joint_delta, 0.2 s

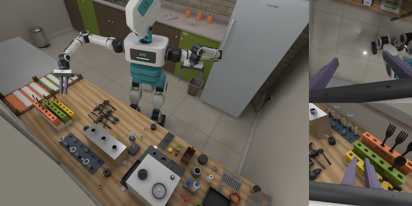R joints 74 100 -79 102 109 -36 -22, 508 -508 191, 74 20 -64, 26 -97 0, 20. L joints 87 105 -47 138 123 -115 42, 199 380 264, 0 0 -100, 0 -100 0, 128. Torso joints 327. Base. Camera 1148 314 1016, -65 -13 -75, -24 97 4

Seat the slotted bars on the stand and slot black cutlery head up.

R528486524472596329331500 L500501499500499501499500 B500500500
